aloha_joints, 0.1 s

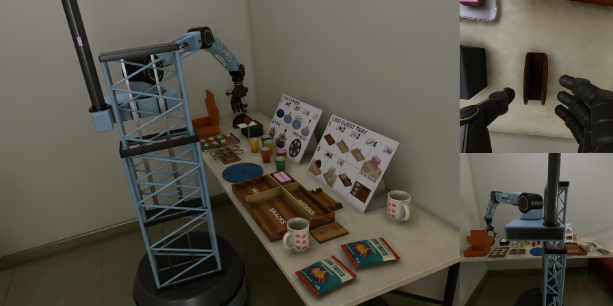R joints 42 78 -1 52 2 51 -52, 702 -596 111, -1 1 -100, 99 13 0, 74, tips 0 -50 176, 30 47 178, 0 48 178, -30 47 178. Torso joints 686. Base. Camera -1530 12 822, 89 -20 -40, -26 -96 -12
[0.740, 1.360, -0.023, 0.903, 0.035, 0.891, -0.901, 0.49, 0.000, -0.050, 0.176, 0.030, 0.047, 0.178, 0.000, 0.048, 0.178, -0.030, 0.047, 0.178, 0.686, 0.000, 0.000, 0.000]

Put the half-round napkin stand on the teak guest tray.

[0.741, 1.395, -0.022, 0.876, 0.034, 0.881, -0.901, 0.37, 0.000, -0.039, 0.176, 0.030, 0.037, 0.178, 0.000, 0.037, 0.178, -0.030, 0.036, 0.178, 0.686, 0.000, 0.000, 0.000]
